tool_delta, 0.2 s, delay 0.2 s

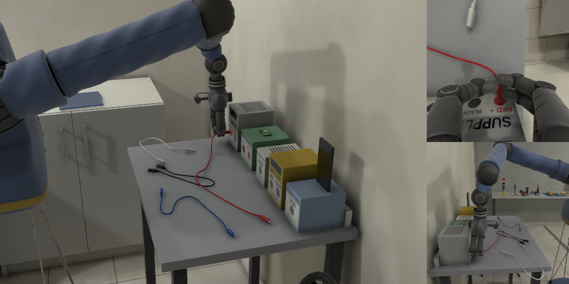R 22 734 1714, 6 100 2, -10 -1 99, 0, tips 0 -11 158, 15 6 160, -15 18 160. Camera 778, 0 41 91, 100 0 0

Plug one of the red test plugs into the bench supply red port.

R493501500500500500499t500502499i500499499m500498499
